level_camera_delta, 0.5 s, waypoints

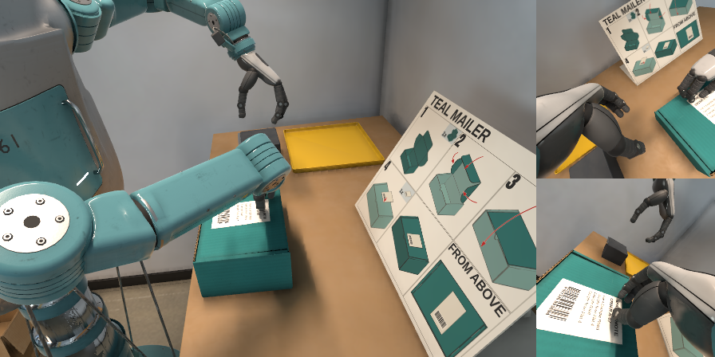R -44 406 594, -11 96 25, 24 -22 95, 20, tips 16 30 123, 21 65 126, 5 66 125. L -47 299 781, -25 93 -26, -97 -25 2, 59, tips 15 -10 125, 22 -84 126, 4 -84 125. Base. Camera 512, -5 52 86, 100 9 0

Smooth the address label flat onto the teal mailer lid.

R498515499500500500506t498494502i500500500m500500500 L501502500500500500501t500500500i500500500m500499500 B500500500
